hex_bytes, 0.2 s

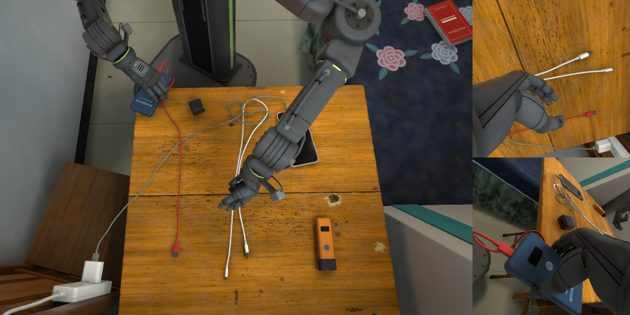R -237 883 525, -2 100 -5, 90 -1 -43, 63, tips 14 0 105, 16 76 106, 2 75 105, -11 76 102, -23 70 92. L -25 799 168, -79 39 -47, -35 -92 -17, 25, tips 13 -21 104, 19 -58 105, 5 -59 105, -8 -34 55, -18 -33 50. Base. Camera 1551, 0 94 34, 100 0 0

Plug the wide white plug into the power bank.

80080080080080080067880080080080080080080080080080080080080080080086279B7FCA217F690AC317FF7EB8088008147FD8008187FD800800800800800800800800800
